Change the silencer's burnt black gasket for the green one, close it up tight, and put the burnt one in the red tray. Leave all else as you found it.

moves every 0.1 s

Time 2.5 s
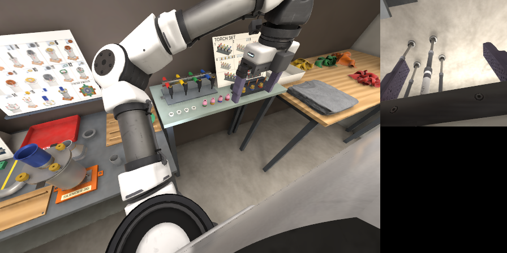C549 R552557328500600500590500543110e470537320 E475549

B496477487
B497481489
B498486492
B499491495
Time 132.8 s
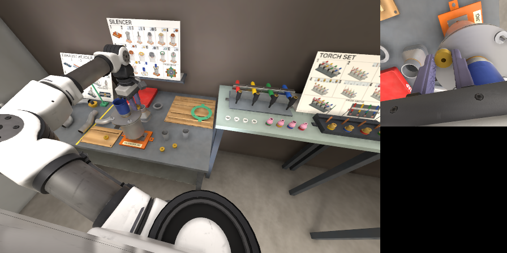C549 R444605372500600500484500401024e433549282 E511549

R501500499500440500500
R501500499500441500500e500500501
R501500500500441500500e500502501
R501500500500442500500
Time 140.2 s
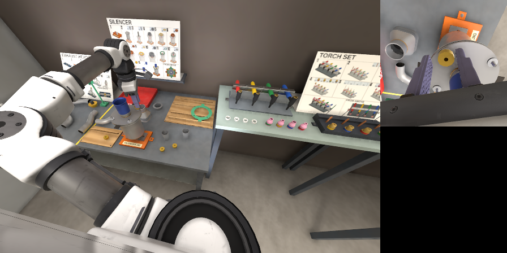C549 R446601373500600500525500403035e434549283 E511549

R500500500500559500500
R500500500500560500500
R500500500500560500500
R500500500499560500500
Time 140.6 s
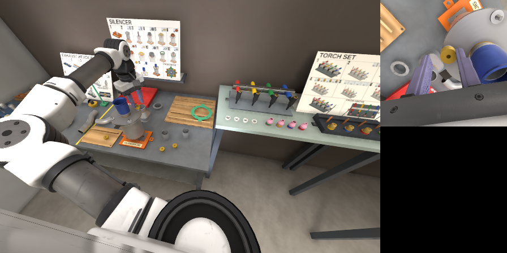C549 R446601373500600500434500425035e432554284 E511549

R500500500500560500500
R500500500500560500500
R500500500500559500500
R500500500499559500500
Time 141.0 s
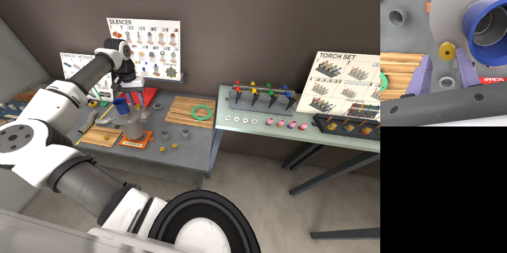C549 R446601373500600500400500503035e432558285 E511549

R500500500499560500500
R500500500500560499500
R500501500500560499500
R498502499500560500500e499500499
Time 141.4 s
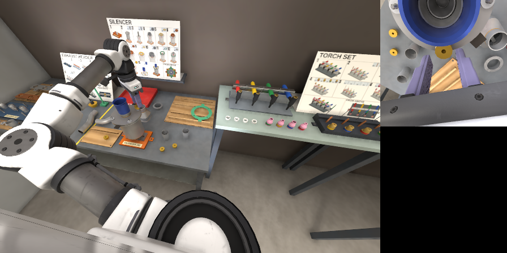C549 R446601373500600500438500579035e431561285 E511549

R498504498500558500500e499496497
R497507497500547500500
R496509498500534500465
R498506499500519500500
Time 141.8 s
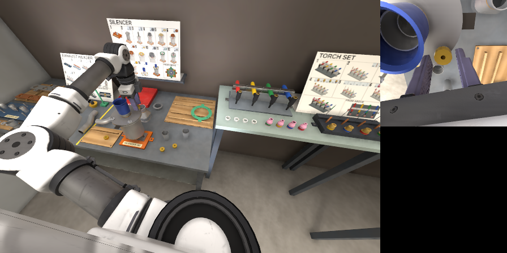C549 R444604372500600500503500600035e430562284 E511549

R500503500
hold
hold
hold
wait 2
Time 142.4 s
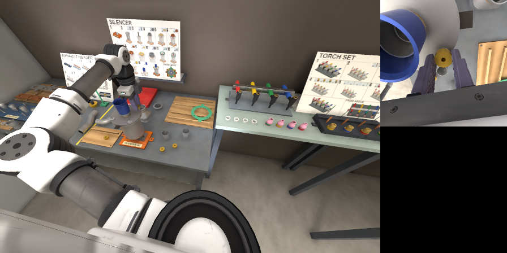C549 R444605372500600500509500600024e430562284 E511549

R500500500500488500500
R500500500500474500500
R500500500500458500500
R500500500500447500500
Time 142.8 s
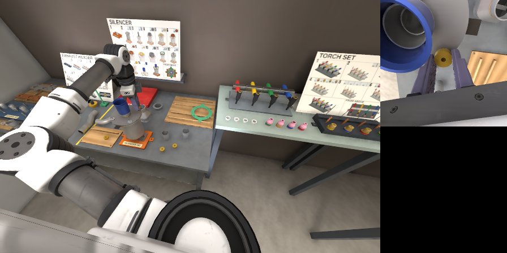C549 R444605372500600500474500597024e430561283 E511549

R500500500500442500500
R500500500500441500500
R500500499500440500500
R500500499500440500500
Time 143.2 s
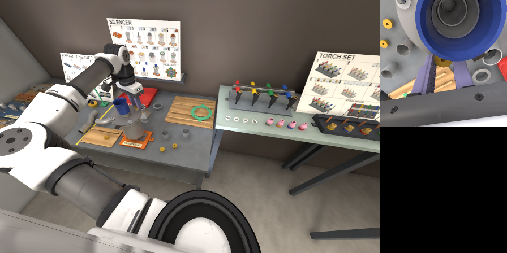C549 R444604372500600500410500543024e431557283 E511549

R500501499500440500500
R500501499500440501500
R500501499500440501500
R501501499500440500500
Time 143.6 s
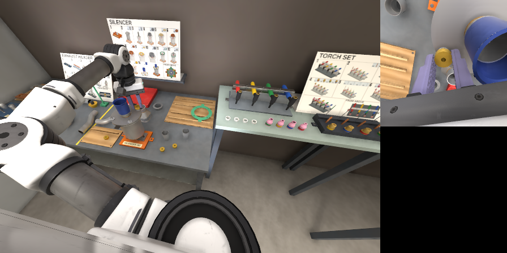C549 R444604372500600501409500458024e432553282 E511549

R501501499500440500500
R501501499499441500500
R501501499499441500500
R501501499500440500500e500501500
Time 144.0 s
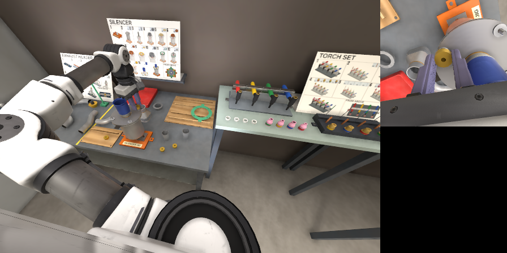C549 R444604372500600500473500404024e433549282 E511549

R501501499500440500500
R501501499500440500500e501498501
R501501500500441500500e499503501
R501501500500443500500
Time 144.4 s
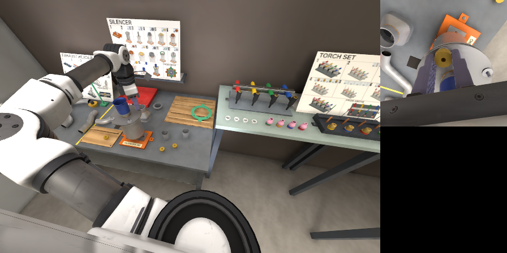C549 R444604372500600500548500412024e433549282 E511549

R501501500500452500500
R501501500500465500511
R501501500500481500500
hold
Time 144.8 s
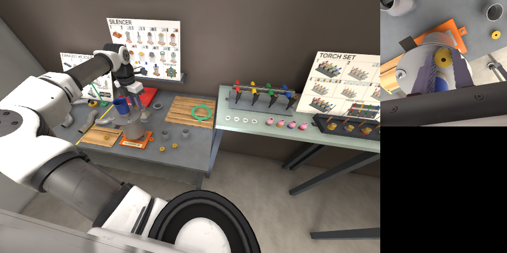C549 R444604372500600500591500458024e434547282 E511549

hold
hold
R500500500
R500499500500502500500
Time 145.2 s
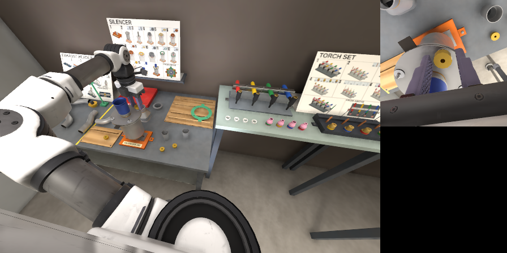C549 R444604372500600500591500458035e434547282 E511549

R501495501500512500500
R502491502500525500500
R503491503500541500500
R503494503500553500500e497512504
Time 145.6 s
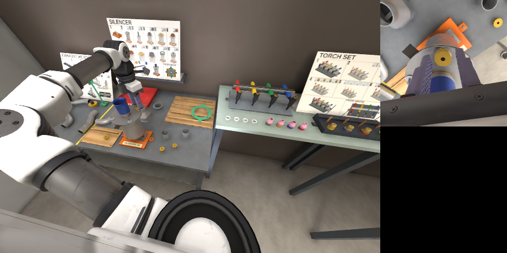C549 R445601372500600500571500430035e434547283 E511549

R502498502500558500500
R501499500500560500500
R500500500499560500500
R499500500499560500500
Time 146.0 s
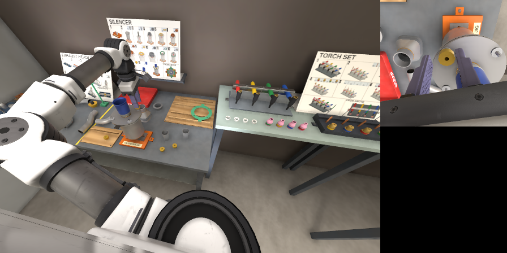C549 R446601373500600500493500400035e433552284 E511549

R500500500500560499500
R500500500500560499500
R500500500500559500500
R500500500500559500500
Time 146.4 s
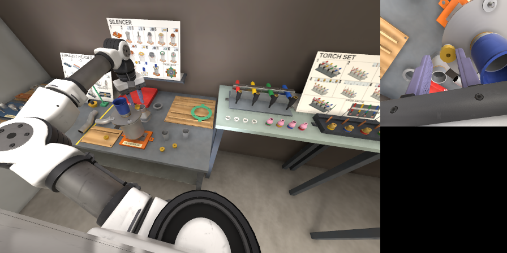C549 R446601373500600500419500441035e432556284 E511549

R501500500500560500500
R500500500500560500500
R500500500500560500500
R500500500500560500500
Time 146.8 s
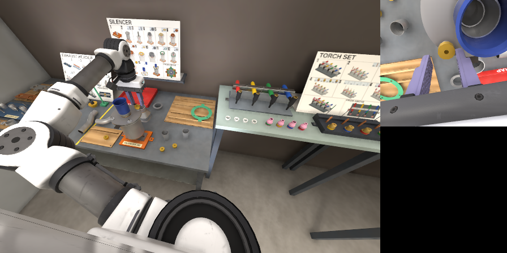C549 R446601373500600500401500514035e431559285 E511549

R500501500499560500500
R500500500499559500500e501496500
R499502499500559500500
R497504498500558500500
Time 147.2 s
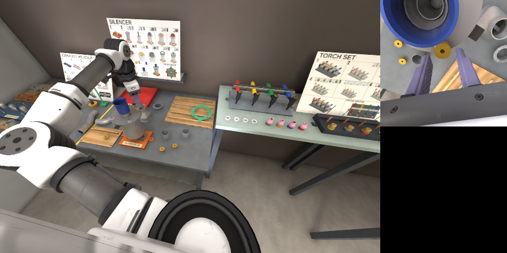C549 R446601373500600500456500590035e431560285 E511549

R496508498499548500500
R497509498499535500465
R498506498500519500500
hold
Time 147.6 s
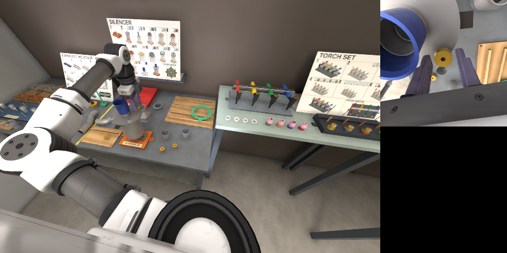C549 R444604372500600500508500600035e430563284 E511549

R500500500
hold
hold
hold
hold
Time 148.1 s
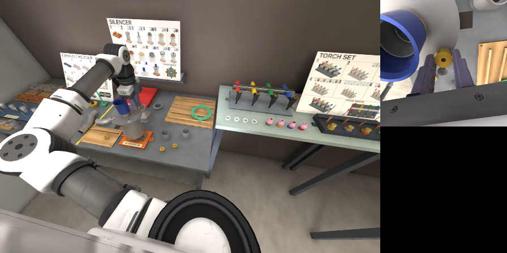C549 R444604372499600500509500600024e430563284 E511549

R500500500500488500500
R500500500500474500500
R500500500500458500500
R500500500500447500500
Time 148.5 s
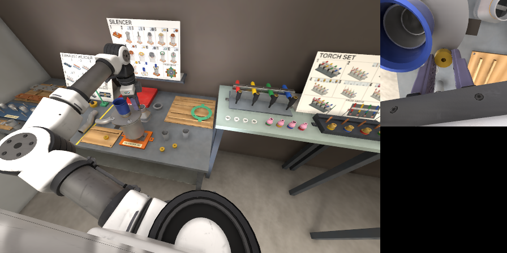C549 R444604372500600500474500597024e430562284 E511549

R500500500500442500500
R500500500501440500500
R500500500501440500500
R500500500500440500500
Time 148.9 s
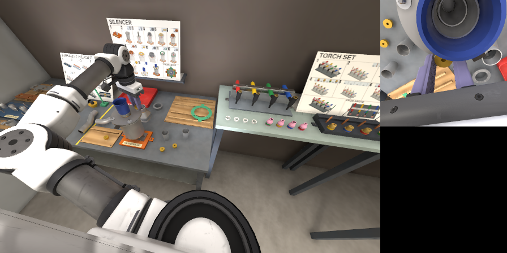C549 R444604372500600500410500543024e431559283 E511549

R500500499500440500500
R500500499500440501500
R501500499500440501500
R501500499500441501500
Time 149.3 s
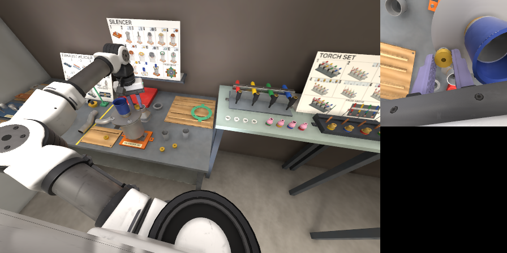C549 R444604372500600500409500458024e431555283 E511549

R501500499500441501500
R501500499500440500500
R501500499500440500500
R501500499499440500500
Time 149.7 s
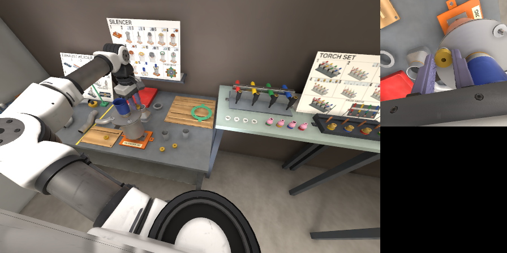C549 R444604372500600501463501407024e433550282 E511549

R501500500499440500500e503495501
R501500500500441500500e500502501
R501500500500441500500
R501500500500442500500
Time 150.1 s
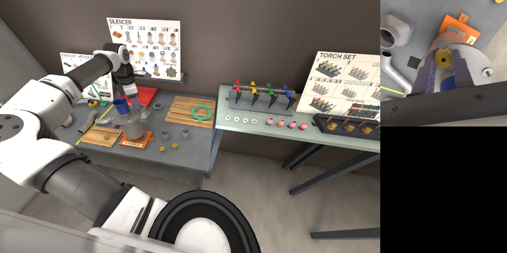C549 R444604372500600500557500418024e434548282 E511549

R501501500500452500500
R500501500500465500510
R500501500500481500500
hold
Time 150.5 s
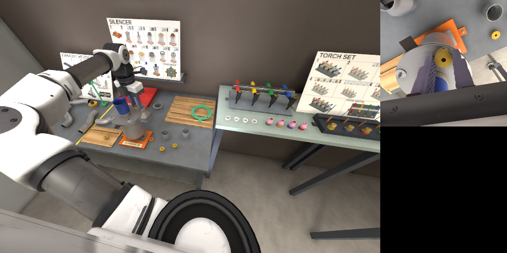C549 R444604372500600500591500458030e435545282 E511549

R500500500
R500499500500502500500
R501495501500512500500
R502491502500525500500
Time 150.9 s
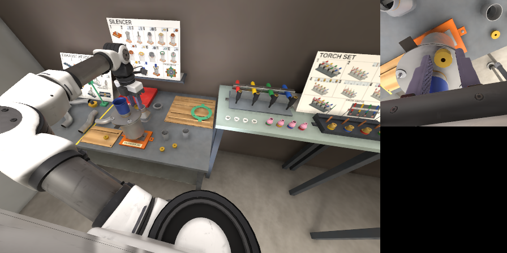C549 R444603372500600500588500452034e435545282 E511549

R503491502500541500500
R503494502500553500500
R503498502500559500500
R501500501500560500500e495515503
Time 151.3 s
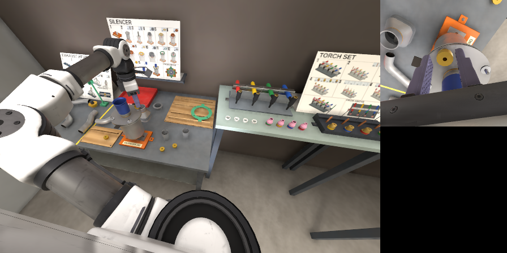C549 R446600373500600500536500407034e434548283 E511549

R500500500499560500500
R500500500500559500500
R500500500500559500500
R500500500500560500500
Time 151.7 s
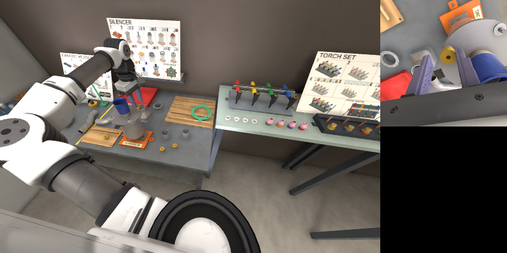C549 R446601373500600500452500412034e432553284 E511549

R500500500500560500500
R500500500499560500500
R500500500499560500500
R500500501500560499500
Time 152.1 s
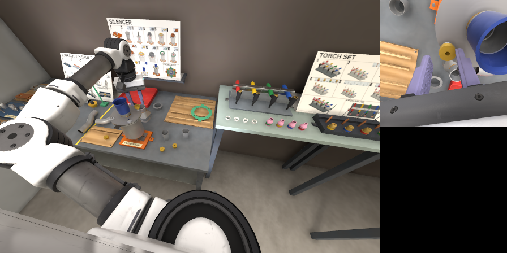C549 R446600373500600500402500481034e432557285 E511549

R500500500500559499500
R500500500500559500500
R501500500500560500500
R500501500500560500500e500500501
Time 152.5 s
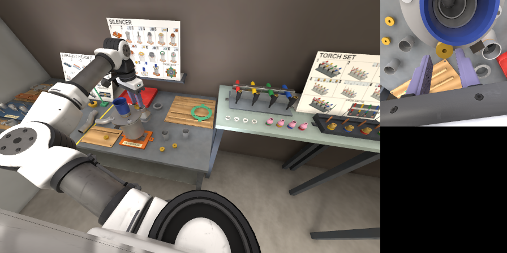C549 R446600373500600500423500563034e431560285 E511549

R498502499500560500500e500496498
R497503498500558500500
R497507497499547500500
R497510498499534500465
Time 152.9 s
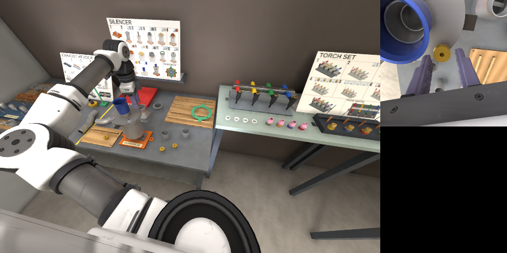C549 R445601372500600500485500599034e431560284 E511549

R498507499500519500500
hold
hold
hold
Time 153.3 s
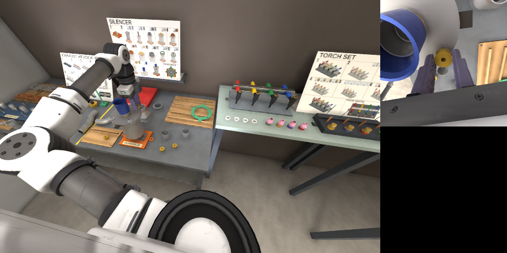C549 R444604372500600500509500600024e430562284 E511549

hold
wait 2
R500500500500488500500
R500500500500474500500
R500500500500459500500
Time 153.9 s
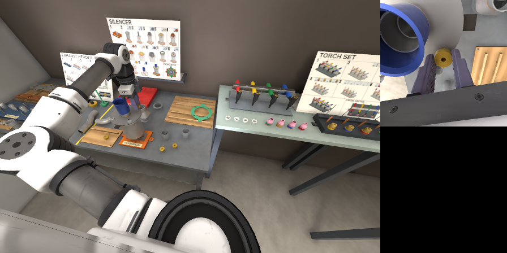C549 R444604372500600500497500600024e430561284 E511549

R500500500500448500500
R500500500500442500500
R500500500500441500500
R500500500500441501500
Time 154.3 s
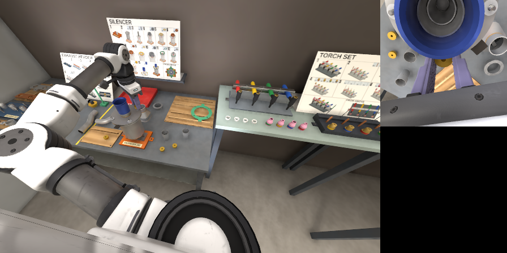C549 R444604372500600500422500562024e431558283 E511549

R500500500500441501500
R500500499500441500500
R500500499500441500500
R500500499500440501500
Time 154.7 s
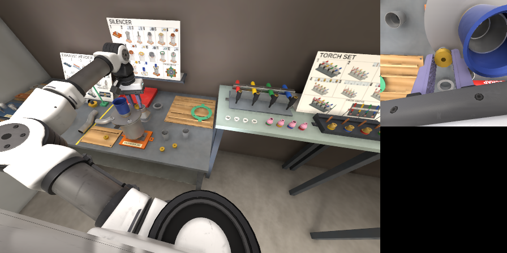C549 R444604372500600500400500492024e432554283 E511549

R500500499500440501500
R500500499500441501500
R501500499500441500500
R501500499500441500500
